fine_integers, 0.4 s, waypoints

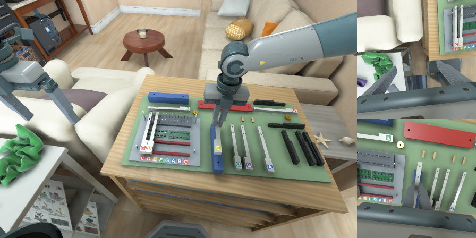R 522 -104 108, 0 -1 -100, 0 -100 1, 12. L 395 400 236, 0 0 -100, 0 -100 0, 128. Base. Camera 131 9 587, 64 6 -77, 9 -100 0
52221,-10357,10833,31314,4,33,1156,39534,40001,23605,31415,13,-36,12800,0,0,0

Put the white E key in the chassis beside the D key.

53052,7197,10491,31399,22,63,876,39526,39987,23593,31411,13,-21,12800,1,1,-3
